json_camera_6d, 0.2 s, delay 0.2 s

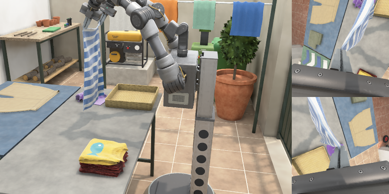R -293 -477 2001, -50 82 26, -84 -53 5, 3. L -341 -398 1757, -45 71 54, 88 47 10, 3. Base. Camera 923, 1 -93 -37
{"right": {"position": [-0.293, -0.477, 2.001], "rotation": [-0.184, 0.193, -0.964, -0.845, -0.533, 0.054], "gripper": 0.003}, "left": {"position": [-0.341, -0.398, 1.757], "rotation": [0.185, -0.520, 0.834, 0.876, 0.473, 0.100], "gripper": 0.003}, "base": [0.000, 0.000, 0.000]}

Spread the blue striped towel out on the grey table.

{"right": {"position": [-0.328, -0.466, 2.008], "rotation": [-0.175, 0.192, -0.966, -0.816, -0.577, 0.033], "gripper": 0.000}, "left": {"position": [-0.375, -0.387, 1.763], "rotation": [0.186, -0.519, 0.834, 0.848, 0.514, 0.131], "gripper": 0.006}, "base": [0.000, 0.000, 0.000]}
